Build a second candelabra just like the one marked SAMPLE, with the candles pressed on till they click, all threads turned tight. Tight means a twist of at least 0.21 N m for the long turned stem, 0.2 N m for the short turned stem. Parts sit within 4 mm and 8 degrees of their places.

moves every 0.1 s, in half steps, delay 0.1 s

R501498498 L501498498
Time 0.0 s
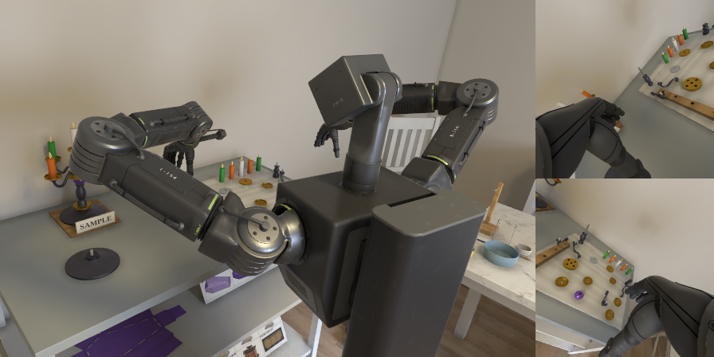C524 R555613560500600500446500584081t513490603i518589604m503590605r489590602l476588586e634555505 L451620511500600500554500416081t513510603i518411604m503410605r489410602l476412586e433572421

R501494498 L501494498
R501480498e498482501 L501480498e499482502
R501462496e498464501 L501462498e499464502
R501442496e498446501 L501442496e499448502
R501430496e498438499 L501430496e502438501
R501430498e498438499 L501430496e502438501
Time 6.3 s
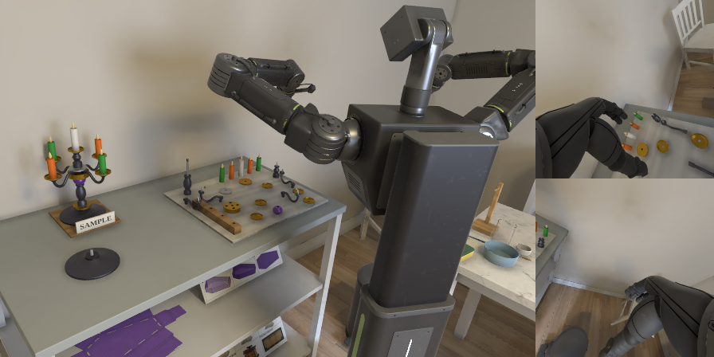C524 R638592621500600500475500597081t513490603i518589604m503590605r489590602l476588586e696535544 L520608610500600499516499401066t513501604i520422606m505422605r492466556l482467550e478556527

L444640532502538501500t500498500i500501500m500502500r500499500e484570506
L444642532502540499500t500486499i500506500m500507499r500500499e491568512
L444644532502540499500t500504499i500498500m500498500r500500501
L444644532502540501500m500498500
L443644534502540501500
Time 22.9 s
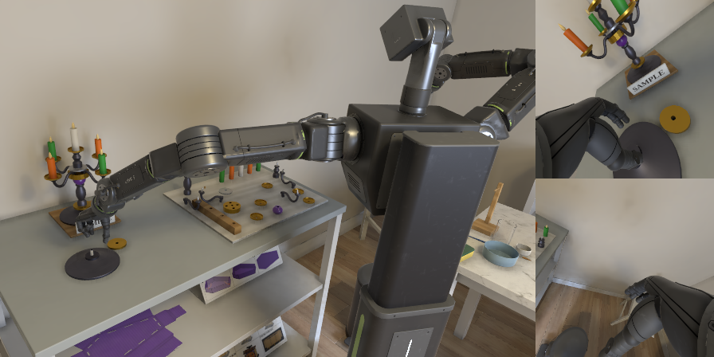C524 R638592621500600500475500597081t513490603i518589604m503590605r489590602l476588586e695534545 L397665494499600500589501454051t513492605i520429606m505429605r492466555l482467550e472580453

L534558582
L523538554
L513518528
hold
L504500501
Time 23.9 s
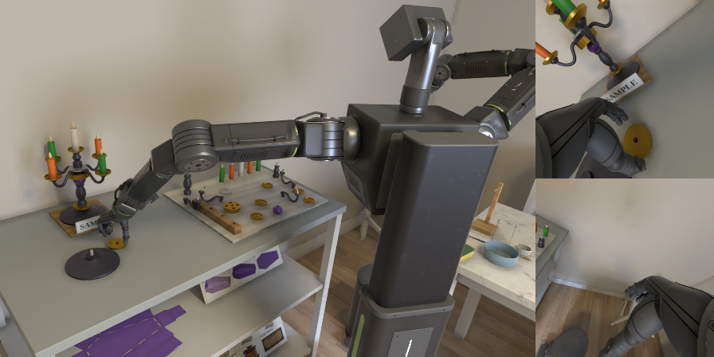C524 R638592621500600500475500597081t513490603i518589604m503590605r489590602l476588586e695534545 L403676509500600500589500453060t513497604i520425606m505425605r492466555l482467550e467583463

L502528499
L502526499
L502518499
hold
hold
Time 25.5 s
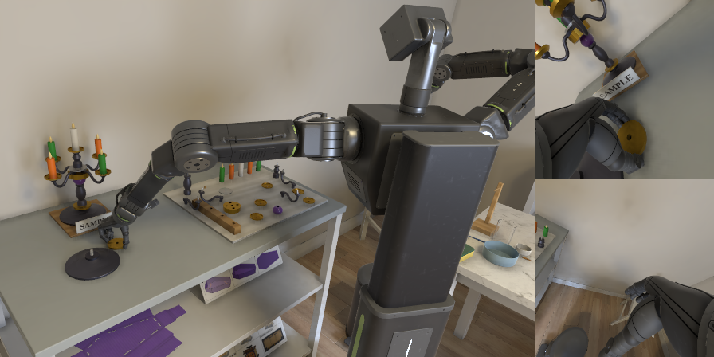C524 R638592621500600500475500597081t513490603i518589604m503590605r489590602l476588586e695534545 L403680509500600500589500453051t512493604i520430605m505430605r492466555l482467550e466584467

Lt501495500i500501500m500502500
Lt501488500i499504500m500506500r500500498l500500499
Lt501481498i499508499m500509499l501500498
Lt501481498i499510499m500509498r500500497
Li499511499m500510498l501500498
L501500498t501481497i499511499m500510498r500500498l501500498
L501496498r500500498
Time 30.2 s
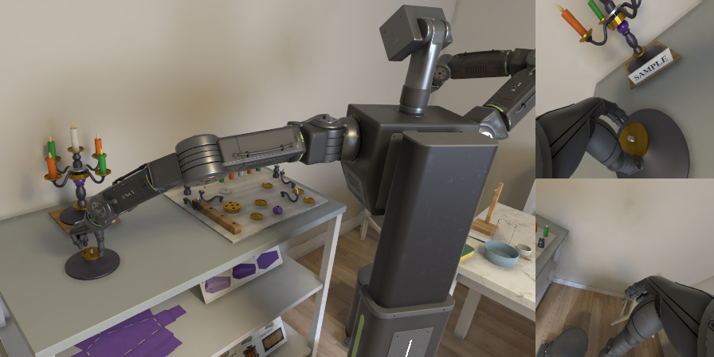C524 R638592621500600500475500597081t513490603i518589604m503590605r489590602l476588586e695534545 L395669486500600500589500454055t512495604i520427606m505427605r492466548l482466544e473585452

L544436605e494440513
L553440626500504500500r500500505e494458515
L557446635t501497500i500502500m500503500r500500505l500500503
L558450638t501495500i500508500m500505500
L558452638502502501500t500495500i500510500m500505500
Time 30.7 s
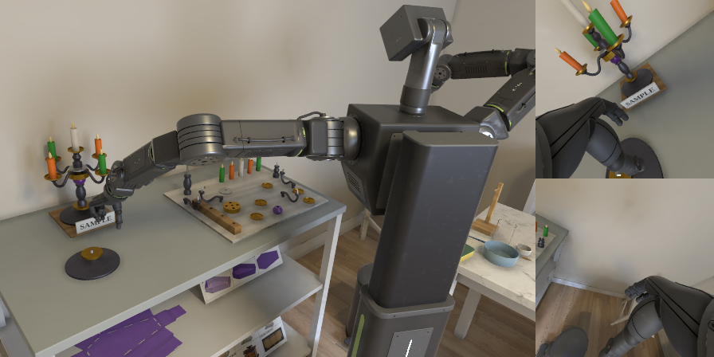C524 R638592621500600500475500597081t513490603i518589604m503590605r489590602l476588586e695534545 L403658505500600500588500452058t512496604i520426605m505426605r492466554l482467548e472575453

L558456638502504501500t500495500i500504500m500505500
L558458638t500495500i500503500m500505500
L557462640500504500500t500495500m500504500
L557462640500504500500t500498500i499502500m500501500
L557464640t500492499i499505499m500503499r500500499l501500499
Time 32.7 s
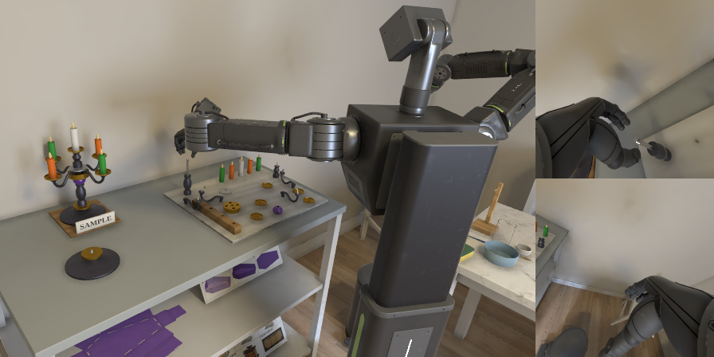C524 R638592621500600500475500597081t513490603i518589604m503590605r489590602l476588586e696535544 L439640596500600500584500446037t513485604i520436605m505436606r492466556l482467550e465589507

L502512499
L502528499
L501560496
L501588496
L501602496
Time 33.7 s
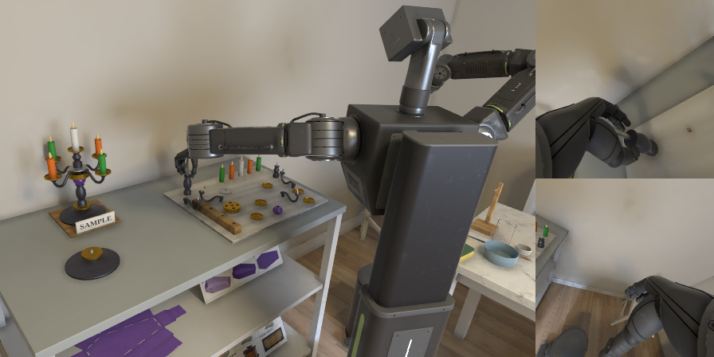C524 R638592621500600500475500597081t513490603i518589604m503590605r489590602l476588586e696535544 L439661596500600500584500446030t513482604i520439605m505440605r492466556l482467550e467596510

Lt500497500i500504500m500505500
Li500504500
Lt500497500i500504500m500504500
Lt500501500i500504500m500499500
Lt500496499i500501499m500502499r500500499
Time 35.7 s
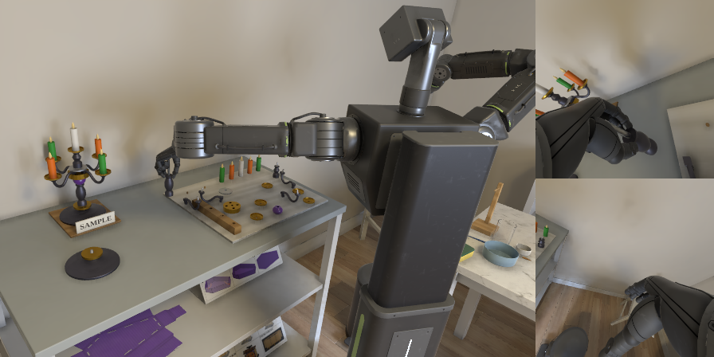C524 R638592621500600500475500597081t513490603i518589604m503590605r489590602l476588586e696535544 L427650566500600501598500480019t513477604i520445605m505447605r492466548l482466543e463587488

L454488378498450499500
L454490380500448500500
L454490380499448502500
L456492380499448502500
L456492380498450499500
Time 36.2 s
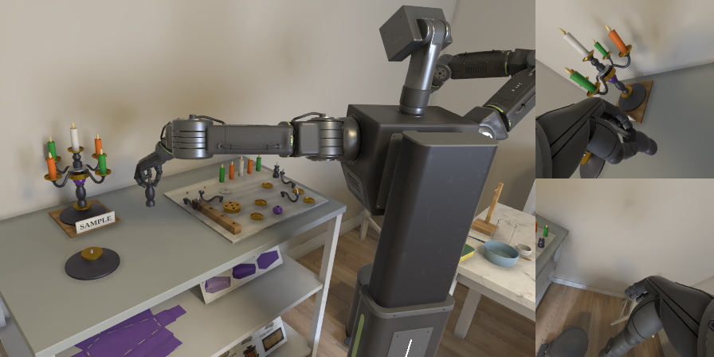C524 R638592621500600500475500597081t513490603i518589604m503590605r489590602l476588586e695535544 L418648543500600501599500514019t513477604i520445605m505447605r491465547l482465543e464583476

L456494380498450499500
L454496380498450499500
L452496377500448500500
L452496373499448502500
L451498369500448500500
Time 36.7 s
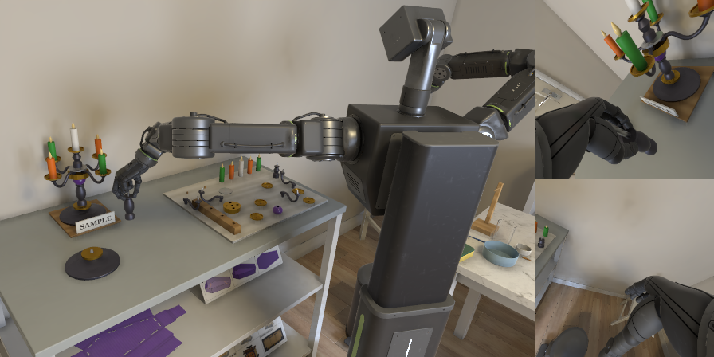C524 R638592621500600500475500597081t513490603i518589604m503590605r489590602l476588586e695535544 L409648522500600500590500544019t513477604i520445605m505447605r491465547l482465543e466579468

L450502364499450502500
L450506364500454500500e506500479
L455508376499460502500
L462508394500468500500
L476506429498478501500
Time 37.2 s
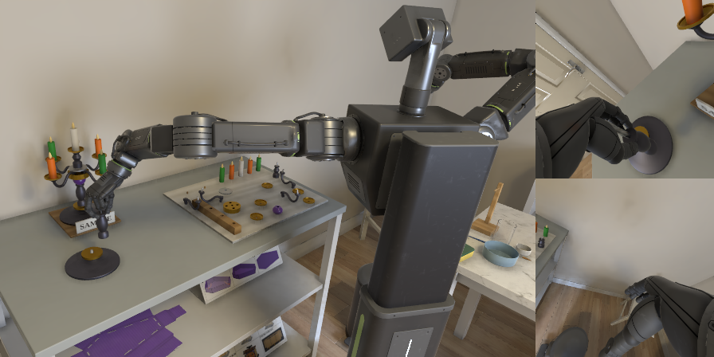C524 R638592621500600500475500597081t513490603i518589604m503590605r489590602l476588586e695534544 L399648497500600501571499571019t513477604i520445605m505447605r491465547l482465543e467578463

L488502461
hold
hold
hold
hold
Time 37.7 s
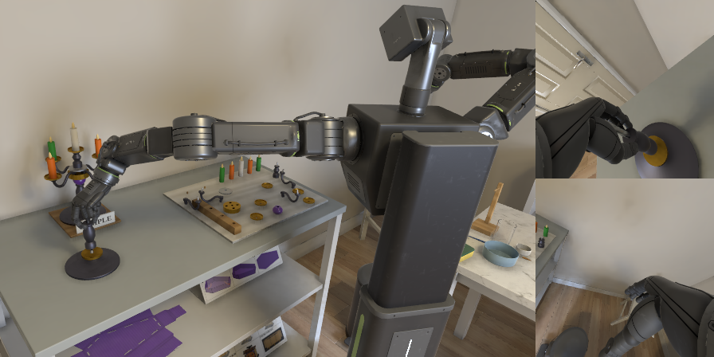C524 R638592621500600500475500597081t513490603i518589604m503590605r489590602l476588586e695534545 L394650486500600500561500579019t513477604i520445605m505447605r491465547l482465543e467578463

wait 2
L504502499
L506508500501500502500
L507514498
L507514498
L505510497
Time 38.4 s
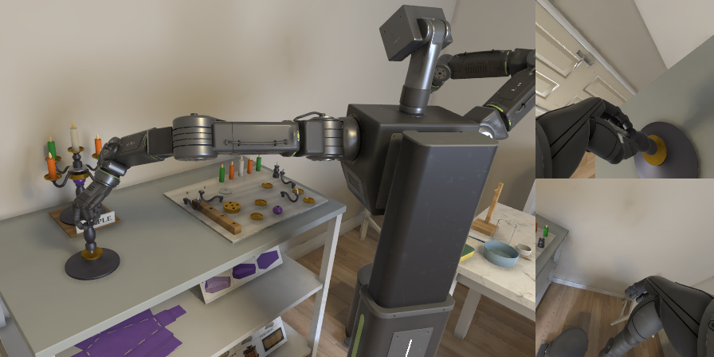C524 R638592621500600500475500597081t513490603i518589604m503590605r489590602l476588586e695534544 L395651486499600500561501579019t513477604i520445605m505447605r491465547l482465543e467578463

L502504499500500500500i498511497m500508497r500499500
hold
hold
hold
hold
hold
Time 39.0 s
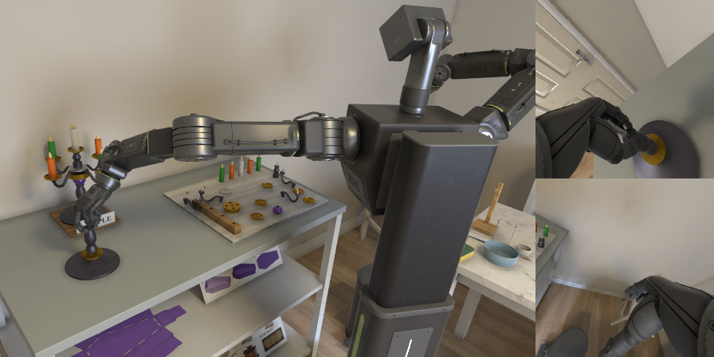C524 R638592621500600500475500597081t513490603i518589604m503590605r489590602l476588586e695534544 L395653486499600500561501579019t513477604i520445605m505446605r491464547l482465543e467579463

L504496499
hold
hold
hold
L501498498501520498500
L501498498501544498500
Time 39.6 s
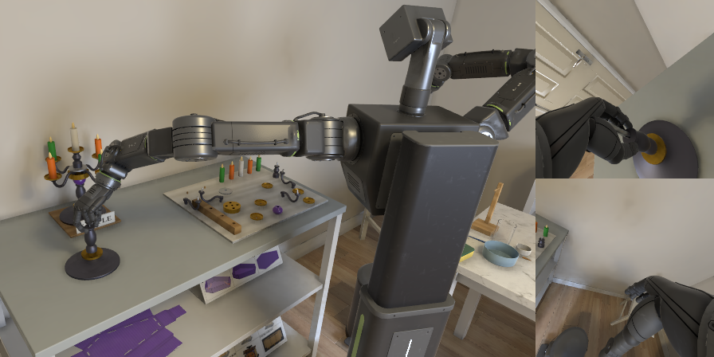C524 R638592621500600500475500597081t513490603i518589604m503590605r489590602l476588586e695534544 L395653486499600500562501579019t513477604i520445605m505446605r491464547l482465543e467578463

L501498496501578498500
L501498496501604498500
L503496497501622498500
L502496499501628498500
L504498499502624501500e530482452
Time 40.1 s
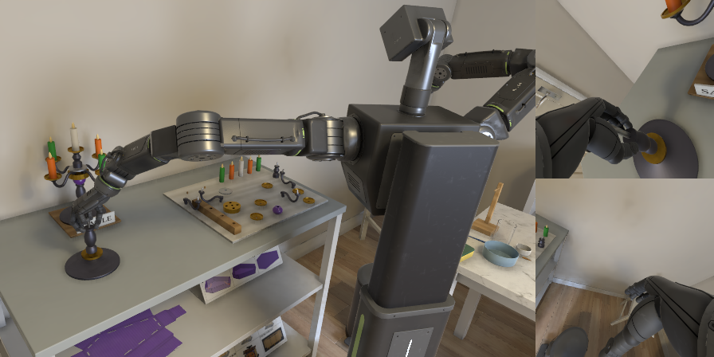C524 R638592621500600500475500597081t513490603i518589604m503590605r489590602l476588586e695534545 L395653485501600500591499540019t513477604i520445606m505447605r491464547l482465543e471574455

L504496499502616501500
L502496499501606502500
L501496496501600502500t500483494i498513495m500510496
L501496498501596502500
L502496499502604501500
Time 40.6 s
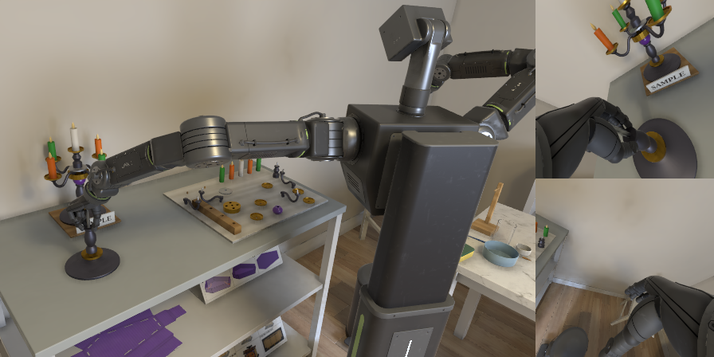C524 R638592621500600500475500597081t513490603i518589604m503590605r489590602l476588586e695534545 L395653485501600499591498459019t514476604i520444605m505446605r491464547l482465543e475574448

L502498499502616499500
L504498501504616499500t500491497i499507498m500504498
L506498502506604500500t499500500i500501500m500501500
Lt500501500i500499500m500499500
L504496501504516501500t500502500i500499500m500499500
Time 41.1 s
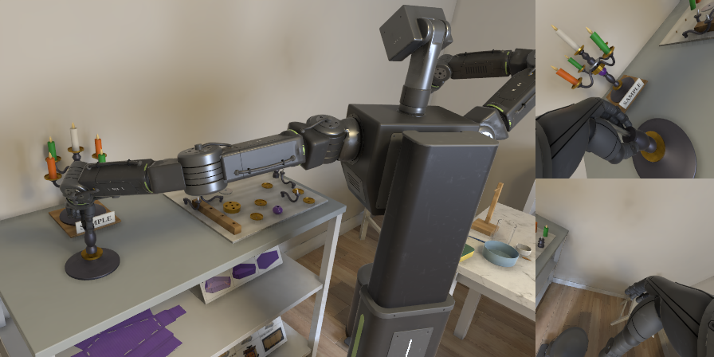C524 R638592621500600500475500597081t513490603i518589604m503590605r489590602l476588586e695534544 L394653485501600499543499410021t514477604i520443605m505445605r491464547l482465543e473591451

L504496499500460500500t500502500i500499500m500498500
L505496497498414499500t500503500i500498500m500498500
L505494497499390502500i500498500m500498500
L504492499501388502500
L503492503503394505500i499500500
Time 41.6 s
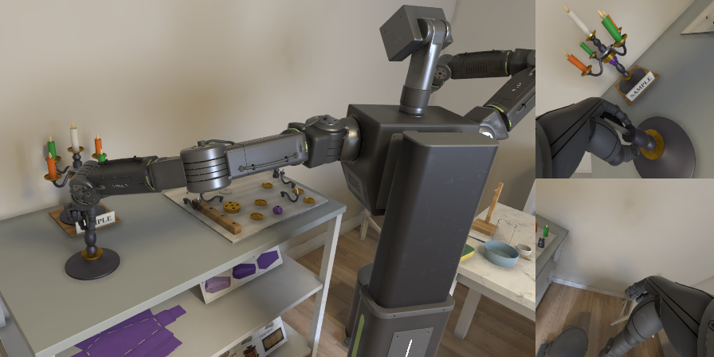C524 R638592621500600500475500597081t513490603i518589604m503590605r489590602l476588586e695534544 L395653484502600497572497431028t514480604i521439606m505441605r491464547l482465543e476587447

L504494507503402503500
L506500508504404501500e483428539
L507502506504404501500t499500500i500501500m500499500r500500501l500502502e485468531
L503500503503394503500r500502505l500501502e484496529
L498496499501380504500
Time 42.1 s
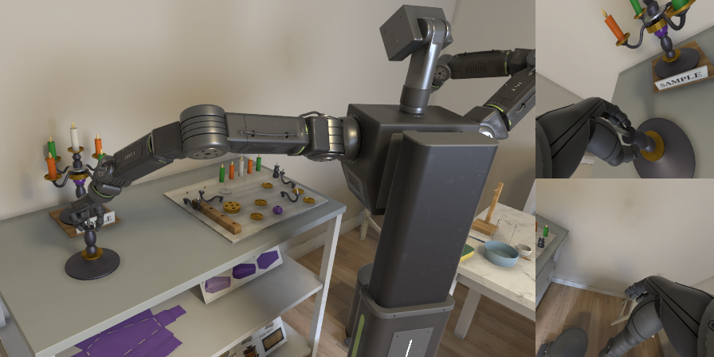C524 R638592621500600500475500597081t513490603i518589604m503590605r489590602l476588586e695534545 L396653485503600499599497490028t514481604i520440605m505441605r491464548l482466544e474570451

L497494497499368504500i500501500l500500501
L499496498499362504500i500502500m500502500r500500504l501501505
L502496499497374503500t499496500i500506500m500505500
L504498499498394501500m500505500r500500503
L504498499498426499500t500496500i500506500m500505500
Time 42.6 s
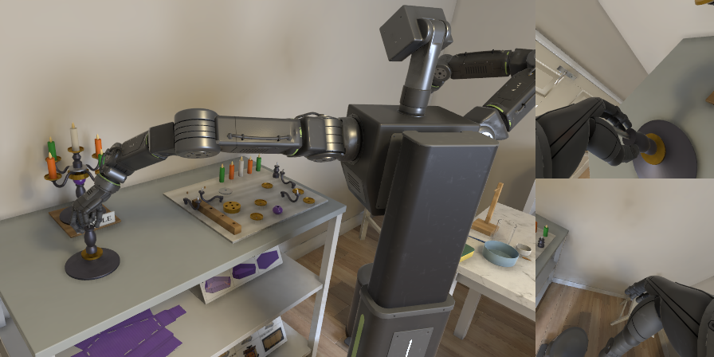C524 R638592621500600500475500597081t513490603i518589604m503590605r489590602l476588586e695534545 L395653486500600501574499568023t512479604i520444606m505443606r491466555l482467549e469574460

Lt501499500i500502499m500501499
L504498499500496500500t502491498i499505498m500504498r500500499l500500499
L505498497500530500500t502483495i498508497m500508496r500500497l500500498
L503498497500566500500t502483495i498509498m500509497
L503498497500598500500t502483495i499510497l501500498
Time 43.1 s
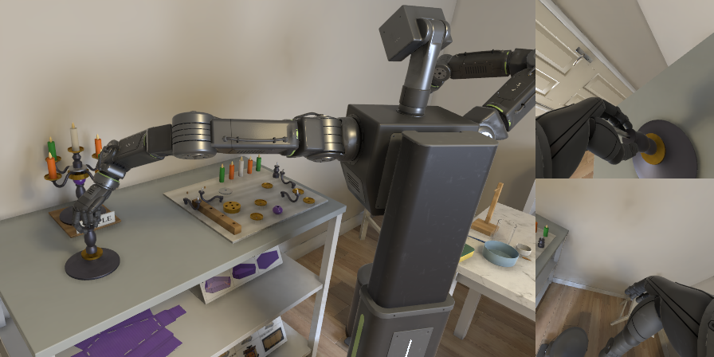C524 R638592621500600500475500597081t513490603i518589604m503590605r489590602l476588586e695534544 L395653486500600500563500578019t513477604i520445605m505445605r491466554l482467548e467577465

L503498497500622500500t501482494i499511497m499509497r500500498l501499498e533462432
L503498497500634500500t501480494r500500498
L505498497502630501500r500500498l500500498
L505498497502618501500r500500498l500500498
L503498497502606501500r500500498
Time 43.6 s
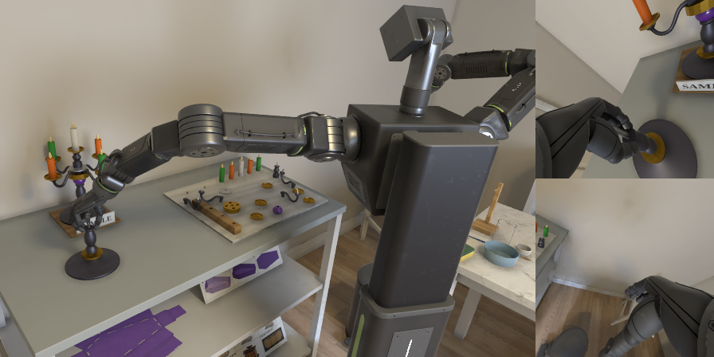C524 R638592621500600500475500597081t513490603i518589604m503590605r489590602l476588586e695534544 L395653486501600500598499518018t514476604i520446605m504446605r492466551l482466546e472571454

L501496496501598502500
L499496496501594502500t500483494i498513496m501511496r500499498l500499498
L499498496501594502500
L501498496502604501500
L502500499502620501500t499484494i498511496m499509496r500499499
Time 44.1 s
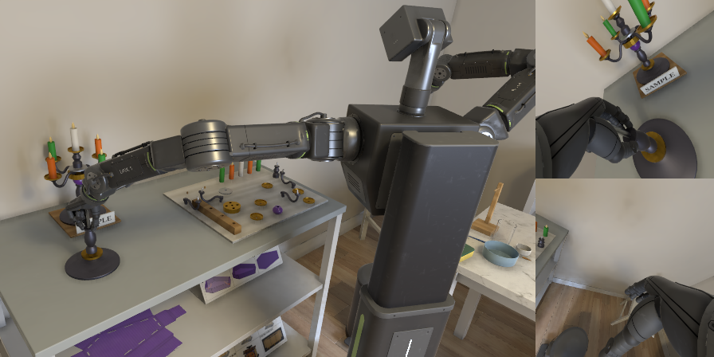C524 R638592621500600500475500597081t513490603i518589604m503590605r489590602l476588586e695534545 L395653485501600498585498448018t514476604i521445606m506446605r492465548l482465543e475576447

L504500501504618501500t499493498i499505499m499504499
L504500501506606502500t500501500i499500500m499500500r500500501
L504496501506574502500i500499500m501499500r500501501
L502496501504544501500t500502500i500499500m501499500
Lt499503500i500499500m501498500
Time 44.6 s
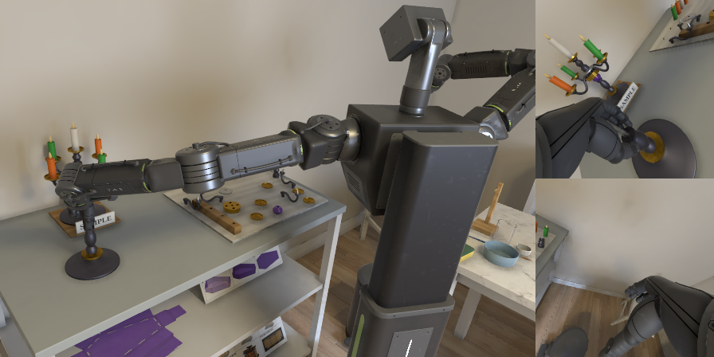C524 R638592621500600500475500597081t513490603i518589604m503590605r489590602l476588586e695534545 L395654485501600500535499406022t515477604i521442606m505443606r492465548l482465543e472592455

Lt499504500i500497500m500497500
hold
Lt500501500r500500501l500500501
Lt499500500r500500503l501502502
L502498499500484500500i499501499r500501503l500502504
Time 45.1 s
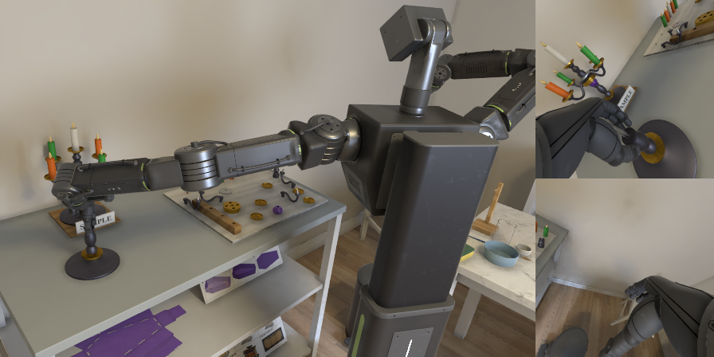C524 R638592621500600500475500597081t513490603i518589604m503590605r489590602l476588586e695534545 L395653485500600500529500404029t514481604i521439606m505440606r492466549l482465543e470592458

L502498499500464500500t499500500r500501503l500501503
L503498497498430499500i499501500r500501503
L503494497498400501500r500500502l500500501
L503492497499386502500r500500502l500500501
L502490501503390505500l500500501
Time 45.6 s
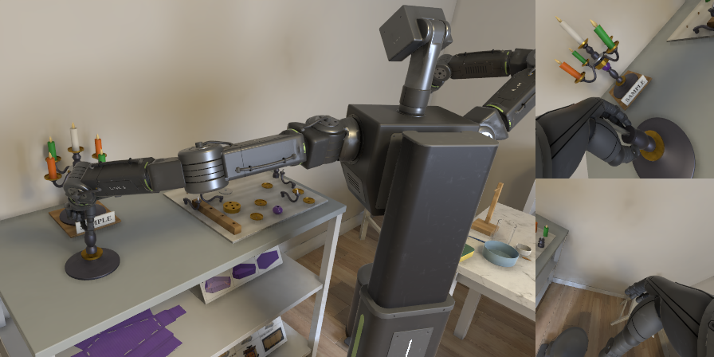C524 R638592621500600500475500597081t513490603i518589604m503590605r489590602l476588586e695534544 L395654485502600497563497422028t513481604i520440606m505440606r492467553l482467547e474589450

L503492505505398505500r500500501l500500501
L505496505503406503500r500499501l501500502
L507500506504410501500e481424549
L507504504504410501500e483462539
L504502501501400502500l500500501
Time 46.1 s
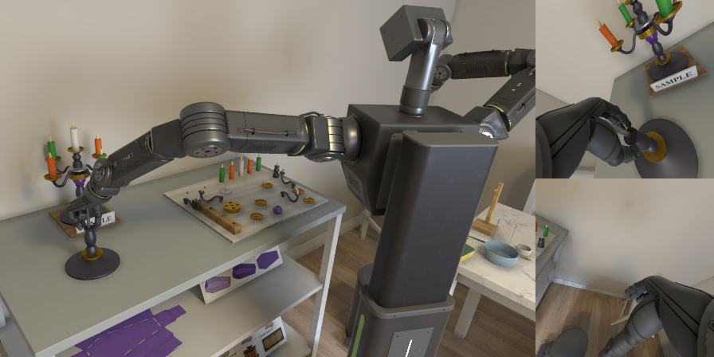C524 R638592621500600500475500597081t513490603i518589604m503590605r489590602l476588586e695534545 L395653485502600499597498478028t513481604i520440606m505440606r492466555l482467549e474569451

L499498498501384504500
L497494497499370504500
L499496498499362504500i500502500m500501500
L501496498499372502500t499496501i500506500m500506500
L505498497499392502500
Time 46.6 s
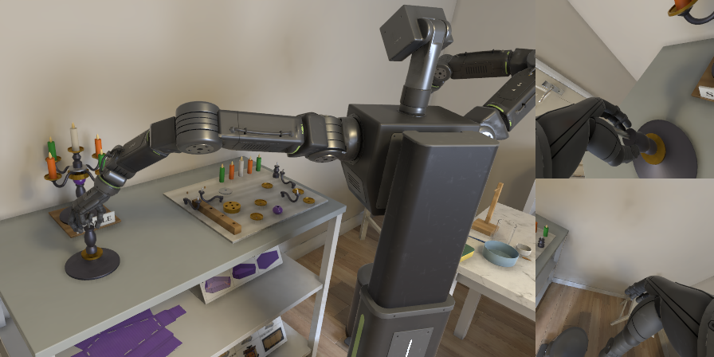C524 R638592621500600500475500597081t513490603i518589604m503590605r489590602l476588586e695534545 L395653486501600501584499554027t513481604i520441606m505441606r492466555l482467550e470571459

L505498497498422499500t500495500i500506500m500506500
Lt501498499i500503499m500502499
L505498497498492499500t502490497i499505498m500505497l500500499
L504498499500526500500t503482494i499508497m499508496r500500497l500500498
L502498499500564500500t503480494i498509497m499509496
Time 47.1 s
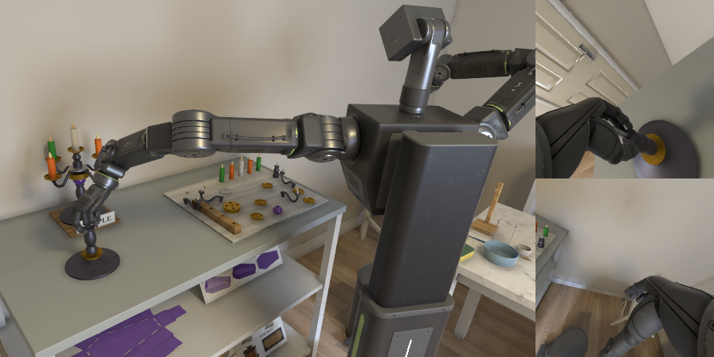C524 R638592621500600500475500597081t513490603i518589604m503590605r489590602l476588586e695534544 L395653485500600500556500583021t512479605i520446605m506445605r492466555l482467550e466577467

L502496499502596501500t502481494i498510497l501500498
L502496499500620500500m500508497r500500498l501500498
L502498499500634500500t501480494i499511497r500500498e533458440
L502498499500630500500t501479493m500508497r500500498l500500498
L504498499502616501500r500500498l500500498
